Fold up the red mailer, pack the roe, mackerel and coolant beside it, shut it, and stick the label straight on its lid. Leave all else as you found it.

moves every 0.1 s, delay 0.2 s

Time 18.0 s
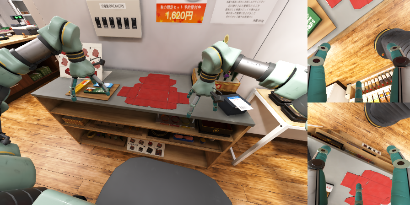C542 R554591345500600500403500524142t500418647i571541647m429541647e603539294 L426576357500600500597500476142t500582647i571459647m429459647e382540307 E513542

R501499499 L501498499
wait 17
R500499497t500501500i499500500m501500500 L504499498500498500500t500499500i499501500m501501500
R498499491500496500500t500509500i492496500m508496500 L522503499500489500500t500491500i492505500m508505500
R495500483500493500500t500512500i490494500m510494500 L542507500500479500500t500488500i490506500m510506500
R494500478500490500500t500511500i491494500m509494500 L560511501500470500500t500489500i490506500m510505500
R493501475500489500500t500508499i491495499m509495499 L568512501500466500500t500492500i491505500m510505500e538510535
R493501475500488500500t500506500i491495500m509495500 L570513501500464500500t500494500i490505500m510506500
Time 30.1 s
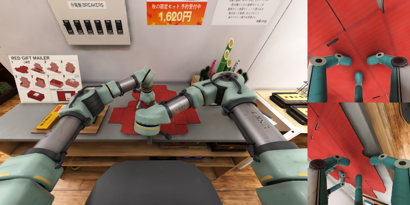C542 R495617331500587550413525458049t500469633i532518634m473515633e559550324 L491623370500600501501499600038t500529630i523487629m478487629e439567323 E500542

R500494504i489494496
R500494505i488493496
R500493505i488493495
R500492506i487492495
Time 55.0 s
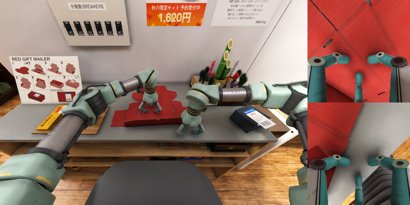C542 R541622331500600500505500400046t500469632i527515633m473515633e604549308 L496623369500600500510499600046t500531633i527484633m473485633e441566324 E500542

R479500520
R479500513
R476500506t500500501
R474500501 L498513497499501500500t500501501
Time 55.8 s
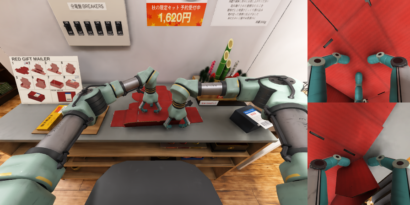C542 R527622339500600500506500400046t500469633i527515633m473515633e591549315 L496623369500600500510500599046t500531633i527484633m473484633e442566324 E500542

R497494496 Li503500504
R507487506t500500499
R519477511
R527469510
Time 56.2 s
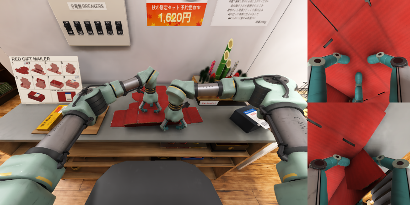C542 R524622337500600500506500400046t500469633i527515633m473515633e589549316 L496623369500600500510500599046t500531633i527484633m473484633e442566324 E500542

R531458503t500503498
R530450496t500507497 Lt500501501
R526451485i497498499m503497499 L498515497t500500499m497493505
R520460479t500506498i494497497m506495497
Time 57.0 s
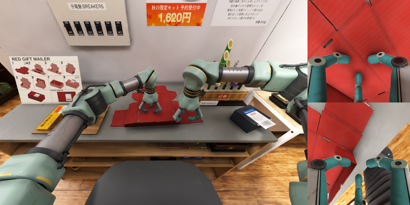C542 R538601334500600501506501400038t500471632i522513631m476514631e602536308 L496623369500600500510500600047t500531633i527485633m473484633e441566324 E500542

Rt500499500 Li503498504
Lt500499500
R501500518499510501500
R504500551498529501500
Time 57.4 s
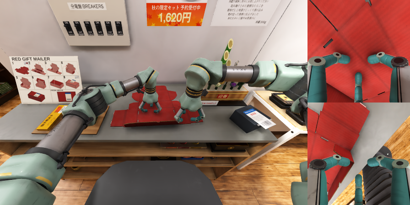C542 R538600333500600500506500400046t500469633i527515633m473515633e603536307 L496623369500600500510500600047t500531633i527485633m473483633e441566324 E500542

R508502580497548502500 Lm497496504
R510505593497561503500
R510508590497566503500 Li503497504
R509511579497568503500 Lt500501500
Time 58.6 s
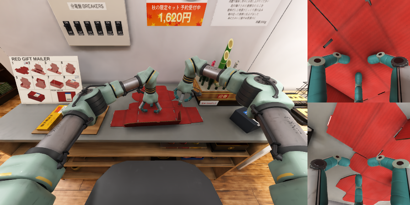C542 R544617379490599499401490493046t500469633i527515633m473515633e584553318 L496623368500600500510500599046t500531632i527485632m473484632e441566323 E500542

hold
Lt500500501
hold
hold
hold
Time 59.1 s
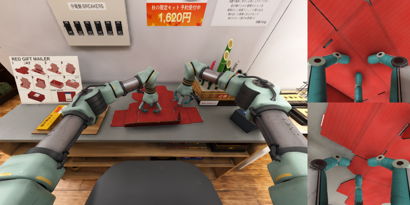C542 R544619379489599500401489494046t500469633i527515633m473515633e584555318 L496623368501600500510500599046t500531633i527485632m473484633e441566323 E500542

R500500499 Lt500501501i504495504m496498504
hold
hold
Lt500501502i504495505
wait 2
R499505499500500498500
R498511499500500496500 Lm496499504
R496514499
R495512500
R493508500 Li504495504
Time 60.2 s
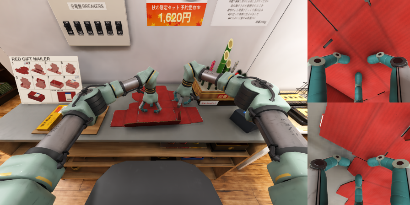C542 R543621379492600500400492494046t500469633i527515633m473515633e583556319 L496623369500600501510499599046t500531633i527485633m473484633e441566323 E500542

R490504499 Lm496500504
R491500499500500506500
R493497499499500513500 Li504494504
R497495499498500519500
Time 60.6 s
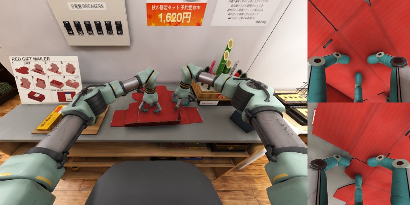C542 R541623379492600500400492494046t500468633i527515633m473515633e582557319 L496623369501600501510499599046t500531633i527485632m473484633e441566323 E500542

R499494499498500522500
R499493499499500522500t500503499
R499493499499500522500 Lm496501504
R499493499499500520500t500504499
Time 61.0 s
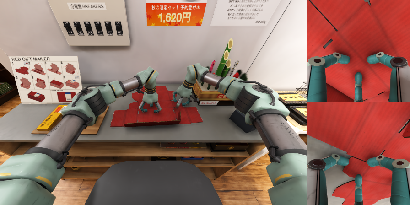C542 R541621379475597498403475495047t500466633i527515633m473515633e586559318 L496623369500600501510499599046t500531633i527485632m473484633e441566324 E500542

R498493499499500518500t500505499
R497495499499500513500t500506499
R496497499
Rt500507498
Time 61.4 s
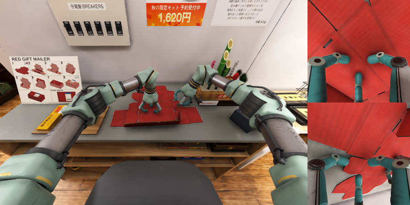C542 R541619379456590498410456495048t500466633i527515633m473515633e591563315 L495623369500600501510499599046t500531633i527485632m473484633e441566324 E500542

Rt500507498 Lm496502504
R499499500500500500500t500508498 L499500500500500500500
hold
L499500500i504494504
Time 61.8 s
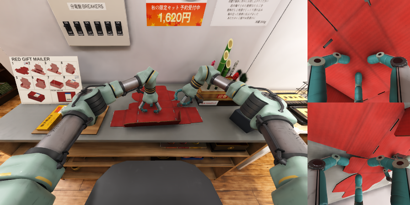C542 R541618379453588498412453496047t500467633i527515633m473515633e592564314 L495623369500600500510500599046t500531633i527485633m473484633e441566323 E500542

Rt500505498 Lt500500499
Lm497501501
Rt500502499 Li502499502
Rt500498501 Lt500500499i502499501m498500500
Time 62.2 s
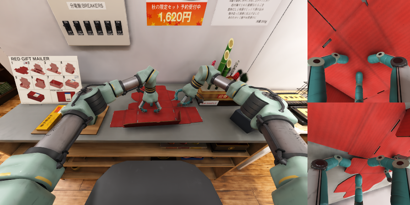C542 R541619379453588498412453496043t500472632i527515633m473515633e592564313 L496622368500600500511500599049t500531634i528481635m472485635e441565323 E500542

R499499498t500495502 L499503498i502500501
R497499498 L499509497i502500501m499499500
R495499498500500502500 L499514496500500500500i501501501m499499500
R496497498500499504500 L498515496i501501501m499498500
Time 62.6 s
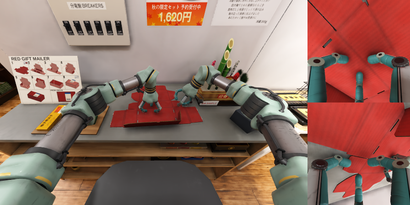C542 R541618379453588498412453496045t500470632i527515633m473515633e593564313 L496622368500600500510500599049t500531633i528482634m472486634e441566323 E500542

R497495499499499506500 Li500501501m500498500
R499494500499500506500 Lt500500501m500497501
R498493500499500506500 Li499501503
R497492499 Lt500500501m501496502
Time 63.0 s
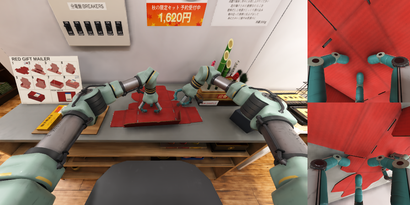C542 R540618379449586497414449495045t500469633i527515633m473515633e593565314 L496623368500600501510499599048t500531632i529483632m471487631e441566323 E500542

R497491499
R496490499 Lm502495503
R495489499 Li498502504m502495503
R493488499500500498500 Lm501495503
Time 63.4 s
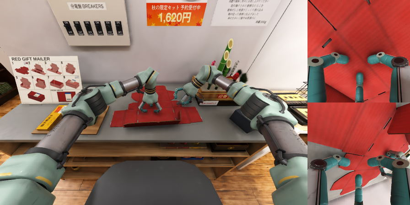C542 R539615379446584497416445495045t500469633i527515633m473515633e593564314 L495623368500600501510499599048t500531632i529483631m472486631e441566323 E500542

R490487499500500496500 Li497503504m501495503
R487486499501500495500
R487487500501500493500 Lm500495503
R500492500501500487500 Lt500500502i497503504
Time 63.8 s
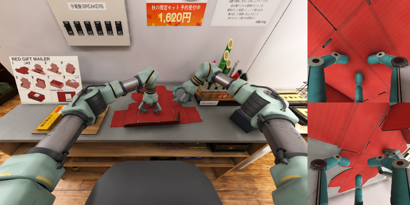C542 R537611379448585497415448495045t500469633i527515633m473515633e592562315 L495623368500600500510500599047t500531632i528483632m474485632e441566323 E500542

R514499500501500482500 Lm499495504
R523513501501500482500
R524525501501500485500 Lt500500501
R515531500500500490500
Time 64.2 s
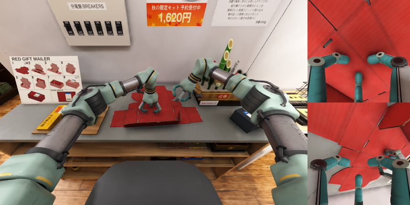C542 R538610379459591498409459495045t500469633i527515633m473515633e591558316 L495623368500600501510499599046t500531633i527484632m474484632e441566324 E500542

R505530500500500493500
R499521499 Lm498496503
Li498503503
Lm497496503
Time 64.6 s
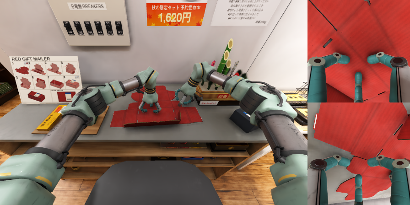C542 R543619379470595498405470495045t500469633i527515633m473515633e590559316 L495623369500600501510499599045t500531633i527484633m474484632e441566324 E500542

Lt500501500i499503503
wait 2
R499500501501500494500 Lm496495503
R498500501501500488500
R496501501501499482500 Li500502504m496495504
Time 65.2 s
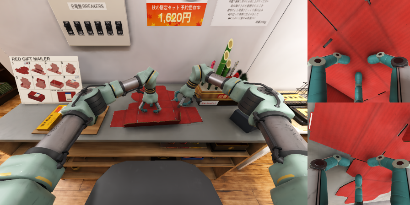C542 R543621379471596498404471495045t500469633i527515633m473515633e589560316 L495623368500600500510500599045t500531633i526485632m474485632e441566324 E500542

R495501501501499481500
R496504500501499485500 Lt500501501
R496505500 Lm496495504
R493505499
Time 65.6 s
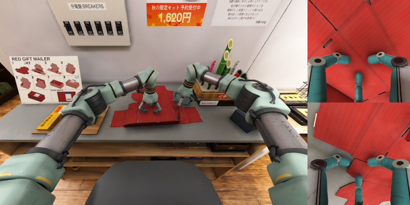C542 R543622380488599499401488494045t500469633i527515633m473515633e583556319 L495623368500600500510500599045t500531632i526485632m474485632e441566324 E500542

R490503499500500500500 Li501501504m495495504
R490500499499500506500 Lt500501502
R493497499499500513500
R496495499498500519500
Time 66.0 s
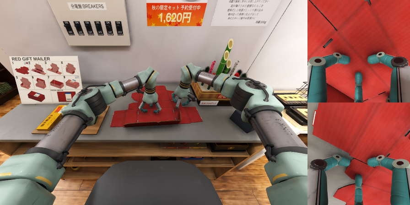C542 R541623380493600500400493494045t500469633i527515633m473515633e581557319 L495623368500600500510500600045t500531632i526485632m474485632e441566324 E500542

R498494499498500522500 Li502501504
R499494500498500522500t500504499
R499494500499500520500 Lm494495504
R498494499499500517500t500505499
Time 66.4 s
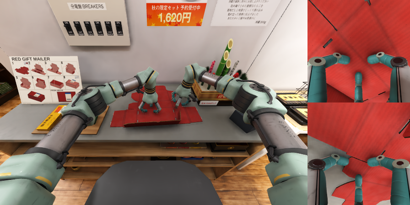C542 R540622380478598499403478494048t500466633i527515633m473515633e585559318 L495623369500600501510499600045t500531633i526485632m474484632e441566324 E500542

R497495499499499515500t500506498
R497495499499499514500t500507498 Li503501504
R496495499499499513500
R495495499499500511500t500508498
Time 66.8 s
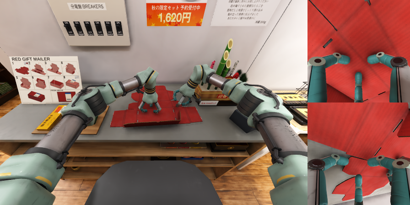C542 R540619380459591498409459494048t500466633i527515633m473515633e590563316 L495623369500600501510499600045t500531633i526485632m474484632e441566324 E500542

R495495499499500509500 Lt500501502m493496505
R494495499499500507500t500509498
R493495499500499507500t500509497
R492495499500499505500
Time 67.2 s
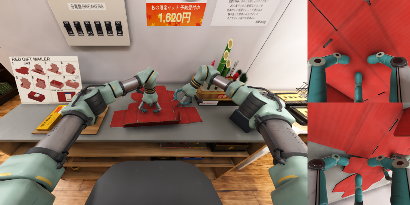C542 R540618380450587497414450495047t500467633i527515633m473515633e591564315 L495623369500600501510499600045t500531633i526484632m474484632e440566324 E500542

R492495499 Li504501504m492496505
R491494499t500508498
R491494499t500508499
R490494499
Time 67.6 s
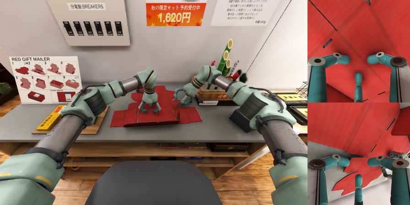C542 R540617380447585497416447495046t500469631i527515633m473515633e592565314 L495623369500600501510499600045t500530633i526484632m474484632e440566324 E500542

R489494499
R489494498t500505501 Lm491496505
R488493498 Lt500502502
R487494498500499500500t500502503 Li505501504
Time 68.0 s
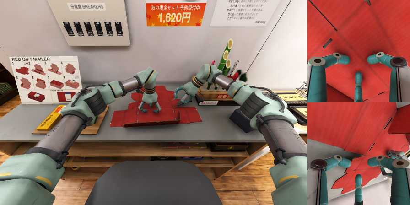C542 R540615380447585497416447495043t500472630i527515633m473515633e592563315 L495623369500600501510499600045t500530633i526484632m474484632e440566324 E500542

R487494498
R486495498500499498500t500499504
R486495499500499498500t500497505 Lm490496505
R484494499500499497500t500496506
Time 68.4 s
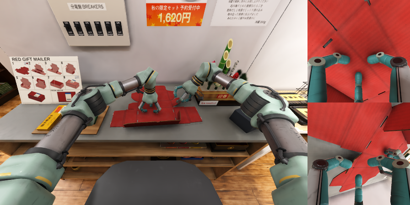C542 R538612380447585497415447495042t500475629i527515633m473515633e592562315 L495623369500600501510499600045t500531633i526484632m474484632e440566324 E500542

R486495499500499495500t500495506
R497498500500500489500t500494506
R511505500500500484500t500494505 Li506500504m490496505
R520517501501500483500t500494504
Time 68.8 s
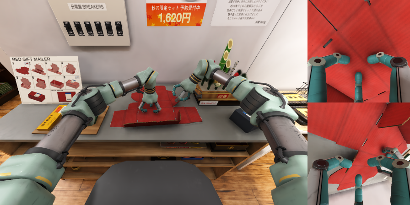C542 R536609380450587498413450494042t500474631i527515633m473515633e590560316 L495623369500600501510499599045t500531633i526485632m474484632e440566324 E500542

R522527501501500486500
R515530501501500490500t500500499
R506529500500500493500t500501498 Lt500502502m489497505
R499520499t500502498 Li507500504
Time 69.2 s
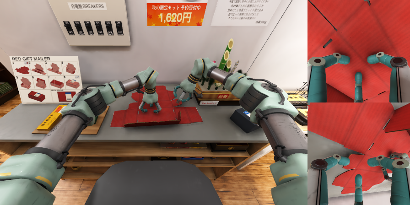C542 R541613380465594498406465494047t500467635i527515633m473515633e589557316 L496623369501600501510499599045t500531633i526484632m474484632e441566324 E500542

Rt500501498
hold
Lt500503502
hold
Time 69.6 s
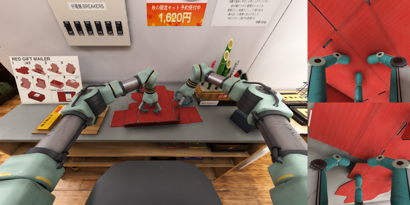C542 R542621380471596498405471494045t500469633i527515633m473515633e588560317 L495623369501600501510499599045t500531633i526484632m473484632e441566324 E500542

hold
R494500500500500499500
R487500499 Li508500504
R481500499501500498500
R478499498
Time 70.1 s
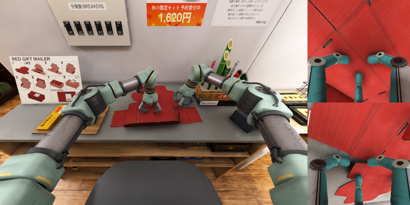C542 R542621380471596498404471494045t500469633i527515633m473515633e587560317 L495623369501600501510499599046t500531633i526485632m473484632e441566324 E500542

R480491498 Lm489496505
R483482499500500500500
R483474502499500504500
R480472504499500509500
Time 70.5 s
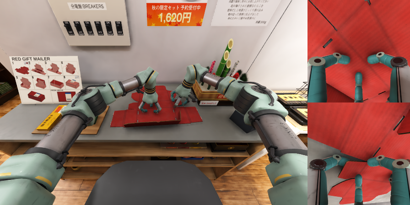C542 R536621379473596499404473494046t500469633i527515633m473515633e585560318 L495623369501600501510499599046t500531633i526485632m473484632e441566324 E500542

R475475505499500513500
R472479505499499515500 Lt500502502i509500505
R469487503499499516500
R469494500499500515500
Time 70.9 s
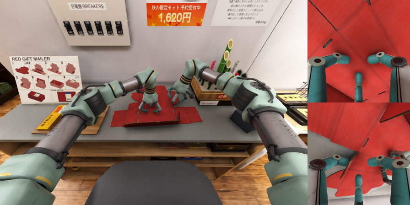C542 R529612380464593498407464494046t500468633i527515633m473515633e582557319 L495623369501600501510499599046t500531633i526485632m473484632e441566324 E500542

R470502498499500513500
R472508497499500509500 Li509499505
R476512498500500506500t500501500
R481516498
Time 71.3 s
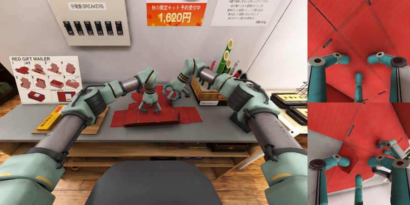C542 R521610381452587497413451494046t500468633i527515633m473515633e580560320 L495623369501600501510499599046t500531633i526485632m473484632e441566324 E500542

R486516499t500501500 Li510499505
R490514499
R500501500500500499500
R510487500500500497500
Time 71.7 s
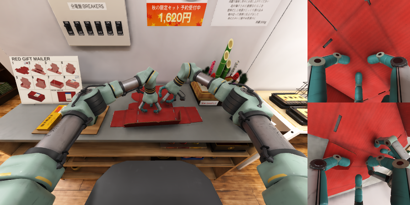C542 R514614380447585497415447494045t500469633i527515633m473515633e577564320 L495623369501600501510499599046t500531633i526485632m473484632e441566324 E500542

R519480501500500492500
R524481502501500487500
R527489502501500483500
R529497502501500480500t500499500
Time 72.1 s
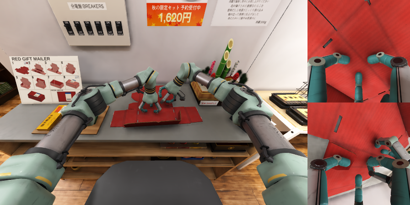C542 R515613380449586497414449494045t500470632i527515633m473515633e578563320 L496623368501600501510499599046t500531633i526485632m473484632e441566323 E500542

R528504500501500477500 Li511499505
R525509498502500477500
R517508498501500482500 Lm488496505
hold
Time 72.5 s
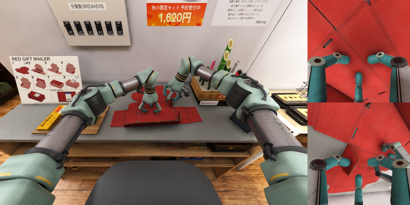C542 R526611381470595498405470494046t500469632i527515633m473515633e577554321 L495623369501600501510499599046t500531633i526485632m473484632e441566324 E500542

R504502499
hold
hold
hold
